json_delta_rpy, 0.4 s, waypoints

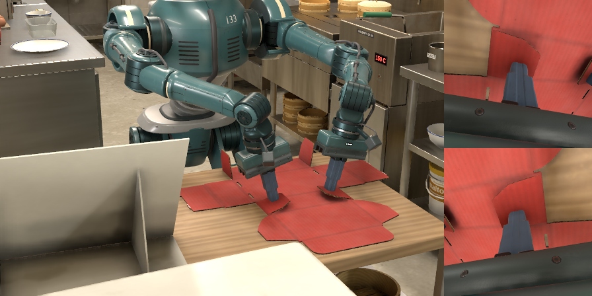R 611 -36 23, 0 25 -97, 0 -97 -25, 0. L 615 107 25, 0 -24 -97, 0 -97 24, 0. Base. Camera 1891 -652 680, -87 34 -36, 36 93 0

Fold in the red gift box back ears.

{"right": {"position": {"x": -0.1, "y": -34.5, "z": 49.0}, "rotation": {"roll": -5.9, "pitch": -0.1, "yaw": -0.1}}, "left": {"position": {"x": -0.3, "y": 34.2, "z": 49.5}, "rotation": {"roll": 5.5, "pitch": -0.1, "yaw": 0.1}}, "base": {"forward": 0.0, "left": -0.1, "turn_left": 0.0}}
